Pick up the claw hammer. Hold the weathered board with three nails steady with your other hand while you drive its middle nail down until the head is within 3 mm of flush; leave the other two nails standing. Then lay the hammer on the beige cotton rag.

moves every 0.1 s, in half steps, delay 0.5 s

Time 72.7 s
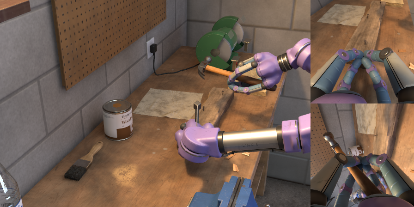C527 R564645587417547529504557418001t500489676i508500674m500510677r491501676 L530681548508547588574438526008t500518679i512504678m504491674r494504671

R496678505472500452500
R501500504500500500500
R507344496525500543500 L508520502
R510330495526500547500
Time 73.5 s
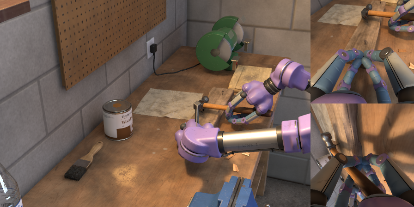C527 R566679586431569521516543411001t500489676i508500674m500510677r491501676 L530682548508547588574438526008t500518678i512504678m504491673r494504671

hold
hold
hold
hold
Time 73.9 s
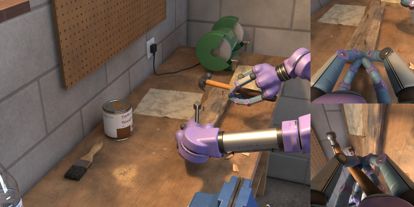C527 R567661586421555526509553416001t500489676i508500674m500510677r491501676 L530682548508547588574438526007t500518679i513504678m504491673r494504671

hold
hold
hold
Lt500496498
hold
hold
hold
hold
hold
hold
Li497498499
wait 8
Rr531498475
Rm499467474
hold
hold
R493438504507500512500r532498475
R486378506511500520500
R483350508513500525500
R485382508511500520500
R500520500501500498500
R515672492487500475500
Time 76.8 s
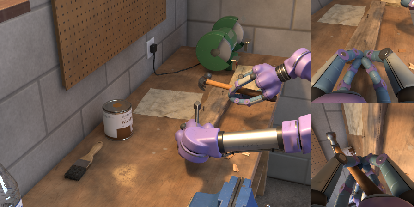C527 R567660586421555527509553416001t500489676i508500674m500510677r491501676 L530682548508547588574438526007t500517679i513504678m504491674r494504671

R515746492474500455500
R502744501465500442500 Lt500496498
R496680505473500450500 L505520504
R501502502501500498500
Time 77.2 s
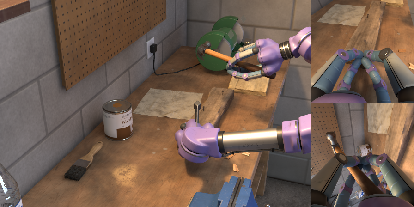C527 R563635587415543530502559419001t500489676i508500674m500510677r491501676 L530681548508547588574438526007t500517679i513504678m504490674r494504671

R506344495524500545500m500468475r531500476 L508520502m495494503r491493505
R504294499530500553500
R496316507525502541500 L508518502
R486348511518502530500
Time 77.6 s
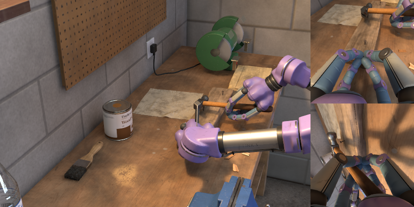C527 R565684586436574518519538410001t500489676i508500674m500510677r491500676 L530682548508547588574438526007t500517679i513504678m504491673r494504671

R484356512515500527500 L506520502
R496456505505500510500
R510620495490500485500
R515730490478500462500
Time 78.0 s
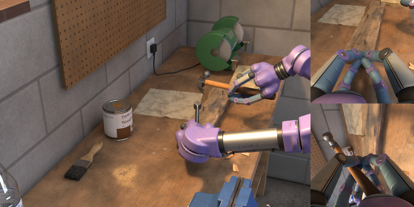C527 R566656586421555526509553416001t500489676i508500674m500510677r491501676 L530681548508547588574438526007t500517679i513504678m504490673r494503671

R507748498470500445500
R497726503468500440500 L506520502t500495498
R498576506488500478500
R504392499516500530500
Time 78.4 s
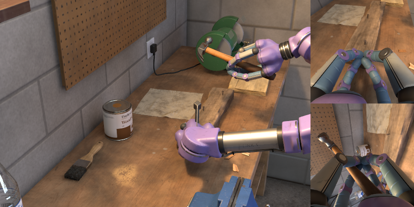C527 R564640587416546529503558419001t500489676i508500674m500510677r491500676 L530681548508547588574438526007t500517679i513504678m504490673r494503671

R506296493532500555500
R497304503528500548500 Lt500496498
R491338510519500535500
R483352514517500528500
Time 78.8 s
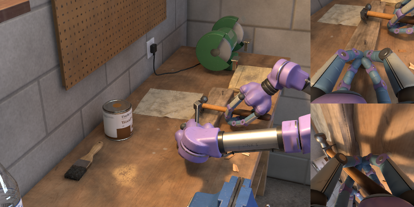C527 R566689586439578517520536409001t500489676i508500674m500510677r491500676 L530682548508547588574438526007t500517679i513504678m504490673r494504671

R489402507511500520500
R505554497497500495500
R515694492484502470500
R510748495473500450500
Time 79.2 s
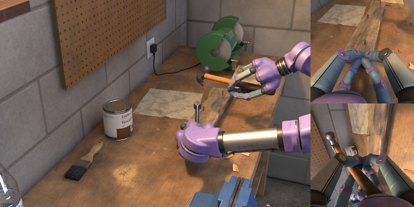C527 R565651586419552527507555416001t500489676i508500674m500510677r491501676 L530681548508547588574438526007t500517679i513503678m504490673r494503671

R499742502466500440500
R498646506476500460500
R504460501507500511500r531499476
R507320496529500550500
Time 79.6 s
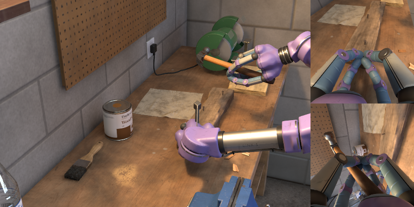C527 R565648586418550528506556417001t500489676i508500674m500510677r491501676 L530681548508547588574438526007t500517679i513503678m504490673r494503671

R502296501530500553500
R493322508522500538500
R486348513516500530500
R485364510515502527500
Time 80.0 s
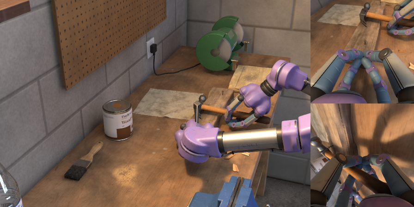C527 R566686586437576517520537409001t500489676i508500674m500510677r491500676 L530682548508547588574438526007t500517679i513504678m504490673r494503671

R498488501503502505500
R512648493488500478500 Lt500495498
R516740496477500458500
R504744499468500445500
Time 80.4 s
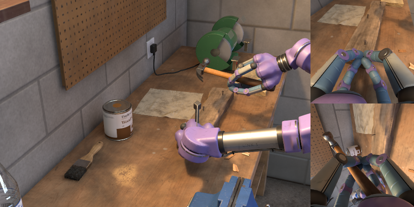C527 R565650586419552527507555417001t500489676i508500674m500510677r491501676 L530681548508547588574438526007t500517679i512504678m504490673r494503671

R497704503468500445500
R499538502493500488500
R506366495522498538500 Lr490494505
R510320495529500550500 Lt500495497
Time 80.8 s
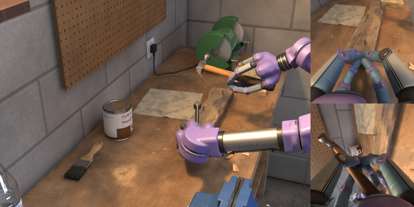C527 R565656586421555527509553416001t500489676i508500674m500510677r491501676 L530681548508547588574438526007t500517679i513504678m504490673r494503671

R505390504519502533500
R501470504
hold
hold
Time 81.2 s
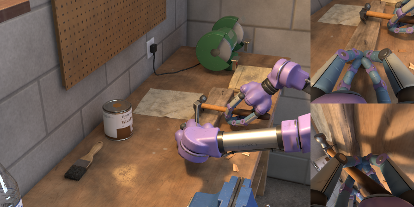C527 R565685586437575518519538409001t500489676i508500674m500510677r491500676 L530682548508547588574438526007t500517679i513504678m504490673r494503671

R500496500
hold
hold
Lm496494504
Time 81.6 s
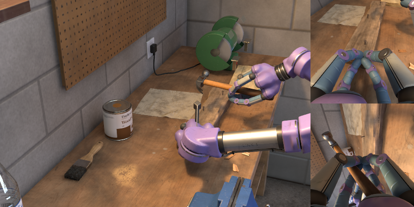C527 R566661586422557526509552415001t500489676i508500674m500510677r491501676 L530681548508547588574438526007t500517679i512503678m504490673r494503671

hold
hold
Lm496494503
hold
Lr490495506
hold
hold
hold
hold
Lt500495498
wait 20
Lr489496506
hold
R499494502
R496454507509500513500 Lm497494504
R490404512515500527500
R489374516519500535500
R491380516519500533500
R507500506505500510500
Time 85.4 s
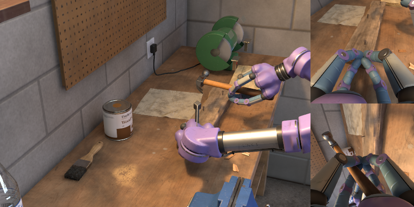C527 R566661586422557526509552415001t500489676i508500674m500510677r491501676 L530681548508547588574438526007t500516679i512503678m504490673r494503671

R529658492488500478500
R530746490472500452500
R511754497464500437500
R501670504472500452500
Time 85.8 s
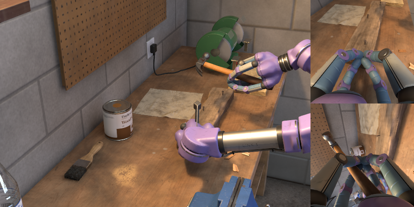C527 R564644588415543530502559419001t500489676i508500674m500510677r491501676 L530681548508547588574438526007t500516679i513503678m504490673r494503671

R501480502503500505500
R503328497529498548500 Lt500494497
R494298500531498551500 L508518502
R482326511524500540500
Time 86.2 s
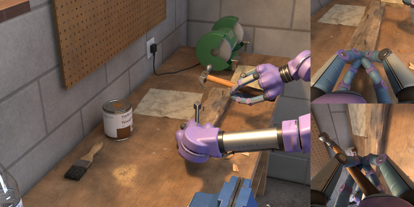C527 R569667587421555526509553415001t500489676i508500674m500510677r491501676 L530681548508547588574438526007t500516679i513503678m504490673r494503671

R473354515518502532500 L505520504
R478374510515502525500 L508520502
R502508501502500501500
R528664490485500475500
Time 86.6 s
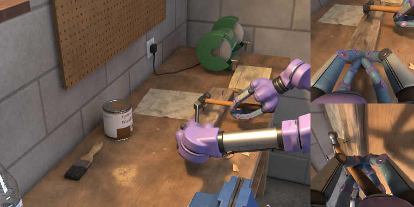C527 R569671587423559525511550414002t500489676i508500674m500510677r491501676 L530682548508547588574438526007t500516679i513504678m504490673r494503671

R528750491471500450500
R509752497462500437500
R501654504475500457500
R501460502507500511500 L508520502
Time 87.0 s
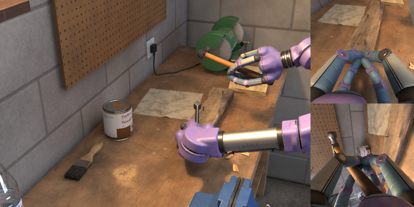C527 R564638589412537531498562422002t500489676i508500674m500510677r491501676 L530682548508547588574438526007t500516679i513503678m504490673r494503671

R503318497529500550500
R493296504530500553500
R482330511524500538500 Lm496494503
R473356515518500530500
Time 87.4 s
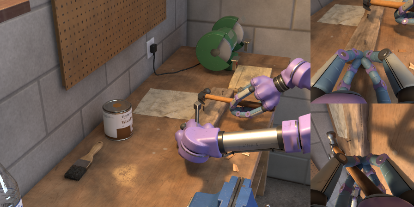C527 R569675587425562524513548413001t500489676i508500674m500510677r491501676 L530682548508547588574438526006t500516679i513503678m504490673r494503671

R478384510513502525500
R504524499500502500500
R529676488483500472500
R528752491470500447500
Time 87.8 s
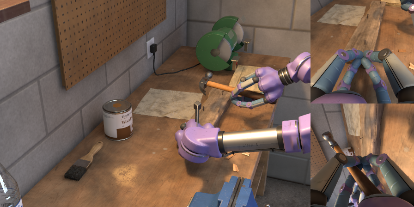C527 R568659587418550528506555417002t500489676i508500674m500510677r491501676 L530681548508547588574438526007t500516679i513503678m504490674r494503671

R509752498463500435500
R501636504
R501440502509500517500
R501310496530498553500
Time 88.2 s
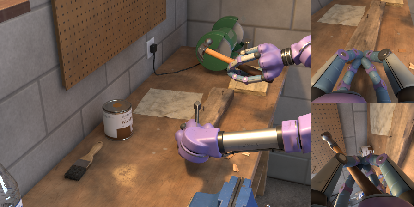C527 R565642588413539531499561421001t500489676i508500674m500510677r491501676 L530682548508547588574438526007t500516679i513503678m504490673r494503671

R491300502531500551500
R481334513522500538500
R475358515516500530500
R480396511512500522500
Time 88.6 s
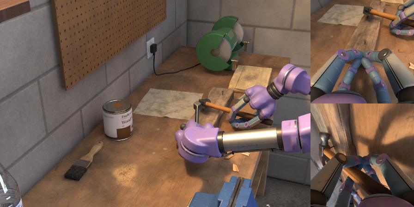C527 R569688587434572520518540410001t500489676i508500674m501510677r492500676 L530682548508547588574438526007t500516679i513503678m505490673r494503671

R507542496499500496500
R531686488482500468500
R526754491468502447500
R506750500462500437500
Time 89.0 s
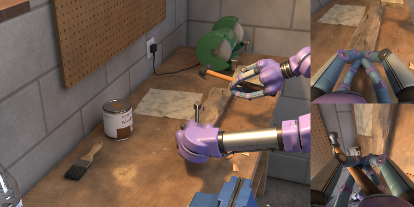C527 R567650588415544529503559419002t500489676i508500674m501511677r491501676 L530682548508547588574438526007t500516679i513503678m505490673r494503671

R499618504481500467500
R503420503514500523500
R506320495531500551500
R504370501522500538500
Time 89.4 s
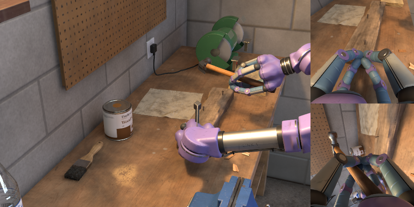C527 R568657587417549528505557418002t500489676i508500674m501511677r491501676 L530681548508547588574438526007t500516679i513503678m505489673r494502671

R501456504
hold
hold
hold
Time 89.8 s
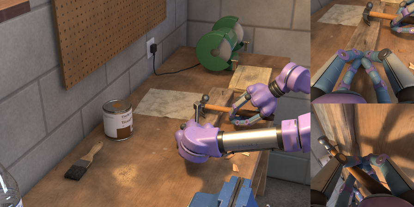C527 R569680587428566522515545412002t500489676i508500674m501511677r491501676 L530682548508547588574438526007t500516679i513503678m505490673r494503671

hold
hold
Lr490496506
hold
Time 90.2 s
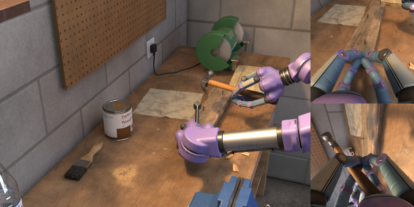C527 R569663587419552527507555417002t500489676i508500674m501511677r491501676 L530682548508547588574438526007t500516679i513503678m505490673r494503671

R500498500
hold
hold
hold
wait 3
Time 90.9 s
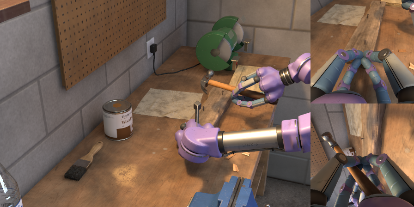C527 R569663587419552527507555417002t500489676i508500674m501511677r491501676 L530682548508547588574438526007t500516679i513503678m505490673r495503671

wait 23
R486438511507500512500
R476380518512500522500
R473352521513500527500
R480384519510500522500
R506518508498500499500
R533666493483500472500
R531742493471500450500
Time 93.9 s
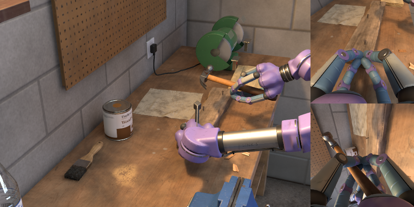C527 R567655588416547528504557418002t500489676i508500674m501511677r491501676 L530682548508547588574438526007t500516679i513503678m505490673r495503671

R509746498464500439500
R499666504474500455500r530499477
R502480501505500506500
R505328497528498546500 L508520502
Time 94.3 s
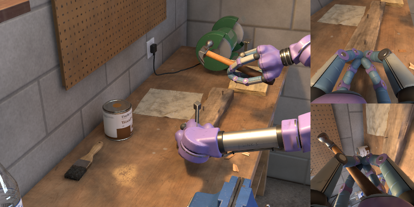C527 R566647590415544529502558418001t500489676i508500674m501510677r492501676 L530682548508547588574438526007t500516679i513503678m505490673r495503671

R496296499530498553500
R481326509524500540500
R469354512518502530500
R470368510517502528500
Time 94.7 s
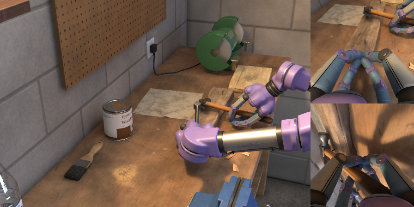C527 R569687590434573518517538409002t500489676i508500674m501510677r492500676 L530682548508547588574438526007t500516679i513503678m505490673r495503671

R498488501504500507500
R531642493488500478500
R536734492474500455500
R514746496465500442500
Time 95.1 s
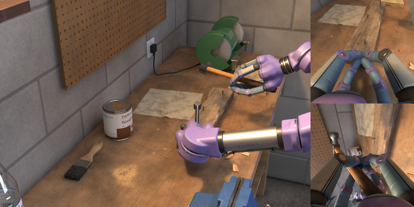C527 R566648590415545528503557418002t500489676i508500674m501511677r491502676 L530682548508547588574438526007t500516679i513503678m505490673r495503671

R499696504468500447500
R501520502496500493500
R505350497525500541500t500521486 L508518502
R499296498532500553500
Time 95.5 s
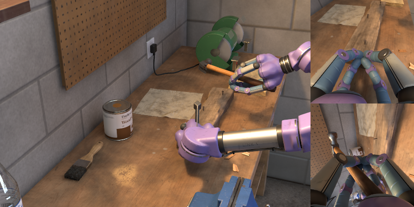C527 R567651590416546528504557418002t500489676i508500674m501511677r491501676 L530682548508547588574438526007t500516679i513503678m505490673r495503671

R481318507526500545500
R471350512519500533500i474500480
R469358512516500530500m499468476r530499477 L506520502
R493458504505500510500t500520486
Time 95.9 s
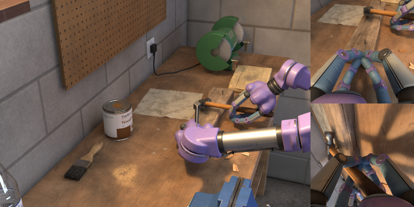C527 R570680590429568521515543411002t500489676i508500674m501511677r491502676 L530682548508547588574438526007t500516679i513504678m505490673r495503671

R525616495491500483500 L508520502
R536724492477500458500i475500481m499469476r529499478
R520746496467500442500
R501718502465500442500
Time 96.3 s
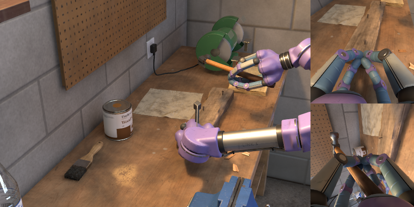C527 R565642591414541529501559419002t500489677i508500674m501511677r491502676 L530682548508547588574438526007t500516679i513503678m505490673r495503671

R499558502490500485500
R504374499521500535500
R501294496532500555500
R484308506528500548500
